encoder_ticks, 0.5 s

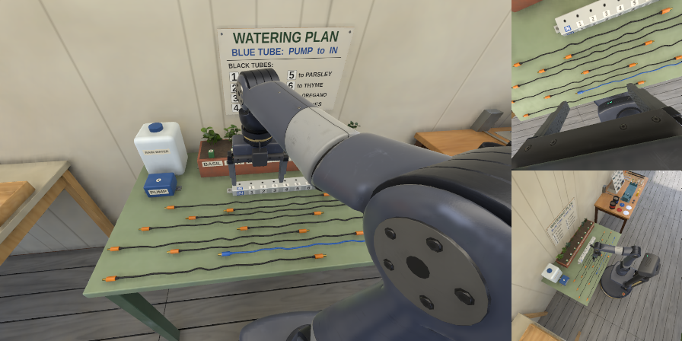R joints -17 8 81 0 91 17, 400 105 248, 0 0 -100, 0 -100 0, 110. Torso joints 375. Base. Head -5 41. Camera 24 146 609, 75 -7 -66, -9 -100 0
1853,2136,2973,2048,3084,2243,110,375,0,0,2048,1987,2519

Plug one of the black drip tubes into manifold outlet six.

1880,2150,2975,2053,3083,2188,70,375,0,0,2048,1984,2517
